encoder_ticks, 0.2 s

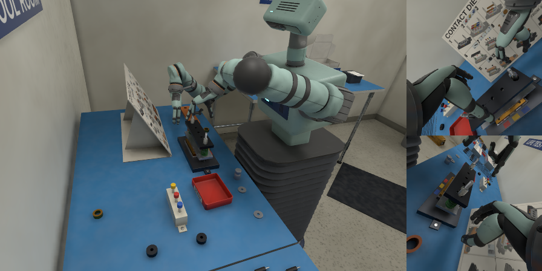R joints 34 37 -3 117 113 -121 14, 447 -195 99, 1 0 -100, 32 95 0, 38, tips 13 14 104, 18 65 106, 3 64 106. L joints 118 29 -86 119 103 -106 151, 396 -60 175, -1 0 -100, -100 1 1, 61, tips 13 11 103, 13 -89 104, 5 -36 66. Torso joints 203. Base. Camera 697 722 619, -32 -78 -53, -94 34 7
2431,2473,2019,3382,3337,670,2206,38,13,14,104,18,65,106,3,64,106,3386,2374,1070,3398,3218,837,3765,61,13,11,103,13,-89,104,5,-36,66,203,0,0,2048

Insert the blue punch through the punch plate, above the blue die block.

2432,2473,2019,3382,3337,670,2206,38,13,14,105,18,65,105,3,65,105,3385,2377,1071,3399,3217,837,3763,55,13,3,105,13,-86,105,5,-37,63,203,0,0,2048
